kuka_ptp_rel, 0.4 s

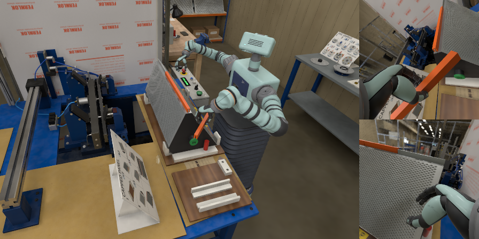R joints -25 69 47 116 132 -85 43, 319 -421 1155, 0 57 -82, 100 0 0, 40, tips 12 13 104, 17 65 105, 4 66 105. L joints 69 81 -30 87 138 -104 17, 485 351 1285, -1 1 -100, -74 68 1, 11, tips 13 -27 104, 18 -51 105, 4 -51 105. Torso joints 338. Base. Camera 903 1128 1984, -28 -73 -62, -95 32 5

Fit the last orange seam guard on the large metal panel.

R: GRIP(39.8)
L: PTP_REL {A1 11.29, A2 -5.24, A3 -9.21, A4 11.39, A5 -12.59, A6 2.74, A7 29.53}
L: GRIP(0.0)
